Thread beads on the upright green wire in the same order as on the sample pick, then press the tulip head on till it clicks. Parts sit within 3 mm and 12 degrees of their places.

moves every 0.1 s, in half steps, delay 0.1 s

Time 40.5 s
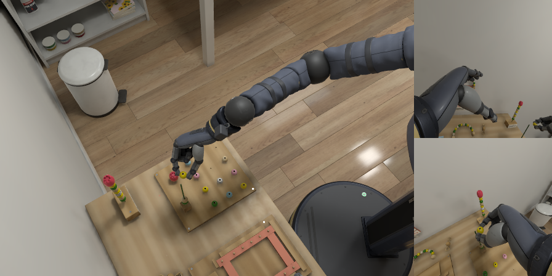C563 R478728335479573435405500530006t515531625i516562626m506544568r490541561l478540555e569717410 L530685260425538555566542562096t515512623i521394624m504394625r487393622l472396602e626746253

R494510486
R498512496
R500514500
R500516500
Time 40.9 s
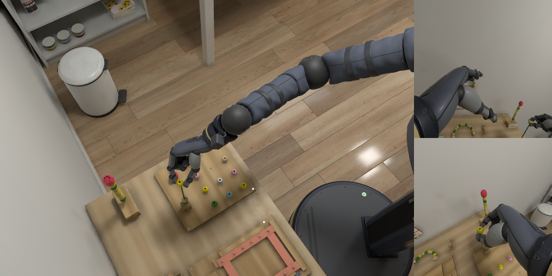C563 R477730333479573435405500531006t515531625i516562626m506544568r490541561l478540555e569718408 L530685260425538555566542562096t515512623i521394624m504394625r487393622l472396602e626746253

R500520500
R500528500
R500538500
R500558500
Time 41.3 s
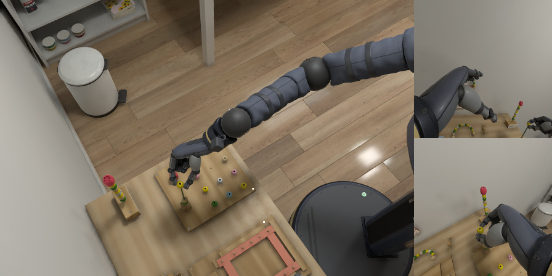C563 R477735333479573435405500531006t515531625i516562626m506544568r490541561l478540555e571720407 L530685260425538555566542562096t515512623i521394624m504394625r487393622l472396602e626746253

R500574500e516520496
R500584500e516520494
R500584502
R502568502
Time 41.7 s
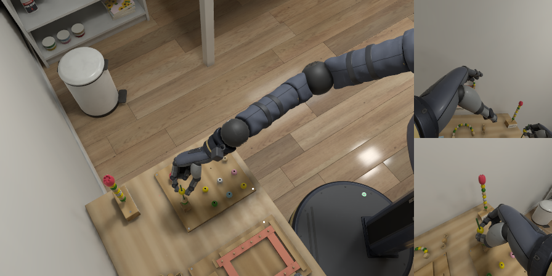C563 R477751333479573435405500530006t515531625i516562626m506544568r490541561l478540555e574724406 L530685260425538555566542562096t515512623i521394624m504394625r487393622l472396602e626746252

R502548500
R500528500
R500516500
hold
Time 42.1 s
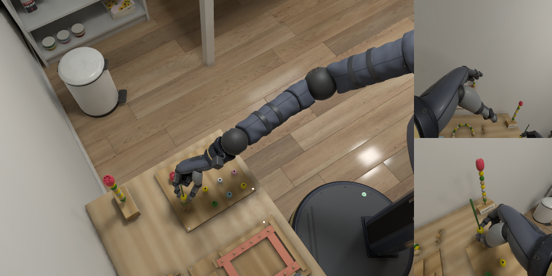C563 R477761333479573435405500531006t515531625i516562626m506544568r490541561l478540555e576726404 L530685260425538555566542562096t515512623i521394624m504394625r487393622l472396602e626746252

R500502500
Rt502505499
hold
Rt501504499i500497499
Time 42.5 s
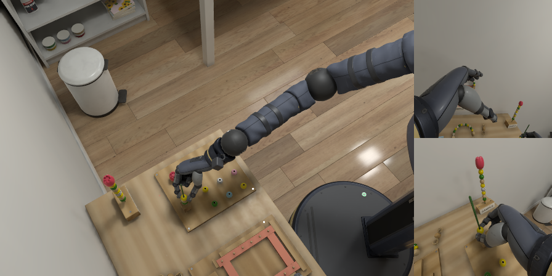C563 R477761333479573435405500531006t516531625i516562626m506544568r490541561l478540555e576726404 L530685260425538555566542562096t515512623i521394624m504394625r487393622l472396602e626746252

R500498502t499501500i500499500
R502498504t499499500i500501500
R504500512t499498500i500502500
R508502522t500497500i500503500
